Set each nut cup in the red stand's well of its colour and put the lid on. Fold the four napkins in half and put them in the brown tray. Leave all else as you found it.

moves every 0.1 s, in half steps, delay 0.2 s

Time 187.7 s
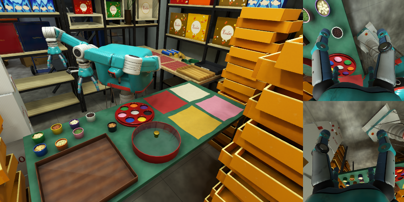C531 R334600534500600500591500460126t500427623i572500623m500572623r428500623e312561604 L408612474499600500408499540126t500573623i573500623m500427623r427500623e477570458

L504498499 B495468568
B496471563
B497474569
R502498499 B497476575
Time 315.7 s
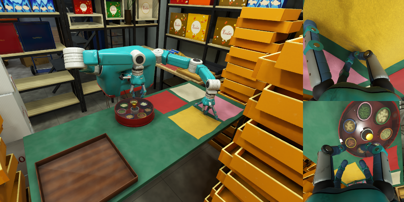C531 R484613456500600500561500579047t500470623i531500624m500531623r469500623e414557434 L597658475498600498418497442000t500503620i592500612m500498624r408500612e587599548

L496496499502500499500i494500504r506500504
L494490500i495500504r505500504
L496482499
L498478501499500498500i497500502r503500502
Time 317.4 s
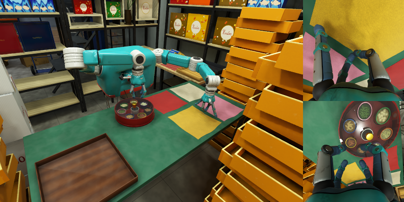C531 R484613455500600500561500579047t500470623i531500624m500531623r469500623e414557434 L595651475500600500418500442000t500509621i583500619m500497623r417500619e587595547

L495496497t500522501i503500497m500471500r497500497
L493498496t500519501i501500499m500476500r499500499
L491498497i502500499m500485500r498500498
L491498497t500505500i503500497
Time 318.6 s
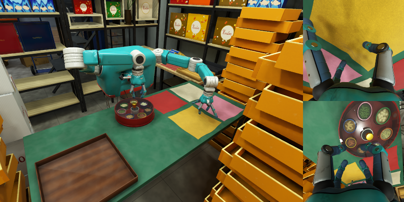C531 R484613455500600500561500579047t500470623i531500624m500531623r469500623e414557434 L591651472500600500418500442060t500537623i596500608m500464623r405500610e585596545

L495506497
L496506499
L498506501
L499506502
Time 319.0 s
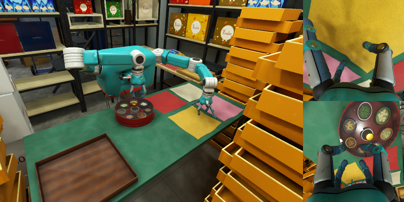C531 R484613455500600500561500579047t500470623i531500624m500531623r469500623e414557434 L590652471500600500418500442060t500537623i596500608m500464623r405500610e584596544

hold
L499500502
hold
hold
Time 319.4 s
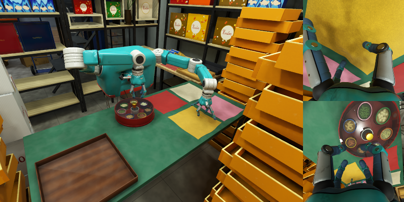C531 R484613455500600500561500579047t500470623i531500624m500531623r469500623e414557434 L590654471500600500418500442060t500537623i596500608m500464623r405500610e584597544

L500498500
hold
hold
L499502502
L499506502
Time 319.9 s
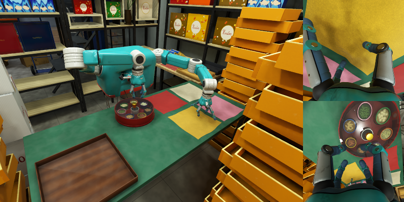C531 R484613455500600500561500579047t500470623i531500624m500531623r469500623e414557434 L590654471500600500418500442060t500537623i596500608m500464623r405500610e584597544

L499510502
L498512501
L498510501
L500508500
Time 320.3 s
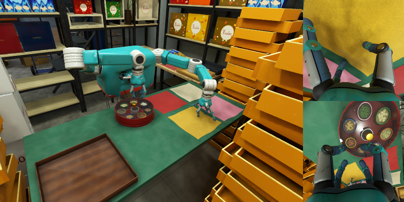C531 R484613455500600500561500579047t500470623i531500624m500531623r469500623e414557434 L590656471500600500418500442060t500537623i596500608m500464623r405500610e584598544

L501506502
hold
L501506502m500499501
Lt500500501
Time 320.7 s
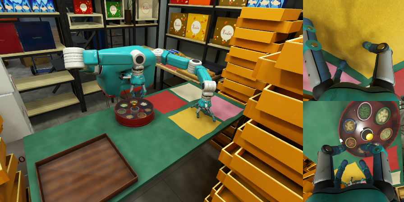C531 R483613455501600500561500579047t500470623i531500624m500531623r469500623e414557434 L590658471500600500418500442059t500537623i596500608m500464623r405500610e584599543

hold
hold
L501506502t500496500m500503500r499500499
Lt500495500m500505500
Lt500495500
Lt500499500
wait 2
R500498500 Lt500493498i499500501m500508498
Lt500482494i496500504m500523492r501500501
Lt500472488i495500504m500536483r503500503
Lt500472488i495500504m500533482r506500505
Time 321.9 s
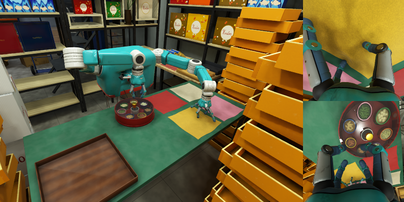C531 R483613455501600500561500579047t500470623i531500624m500531623r469500623e414557434 L590658471500600499418500443057t500536623i596500608m500465623r405500610e584599543

Lt500481492i495500504m500522488r507500505
Lt500490498i495500504m500510498r506500504
Lt500490497i494500504m500511497r504500503
Lt500487494i494500504m500514493r506500504
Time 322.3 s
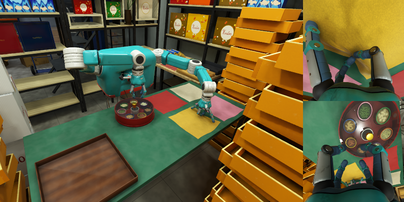C531 R484613455500600500561500579047t500470623i531500624m500531623r469500623e414557434 L590659471500600500418500442000t500509614i591500613m500497610r411500614e584600543

Lt500483491i495500503m500517490r505500503
Lt500481489i494500503m500519488r502500501
Lt500479487m500520486r501500501
Lt500478486i495500502m500522484r502500501
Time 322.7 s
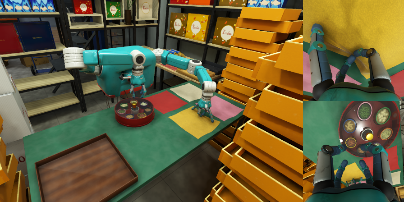C531 R484613455500600500561500579047t500470623i531500624m500531623r469500623e414557434 L590659471500600500418500442000t500509619i584500618m500498614r417500619e584600543

Lt500477485i495500502m500523483r502500501
Lt500477484m500524482r500500499
Lt500477482m500525480r501500500
Lt500476482r502500501
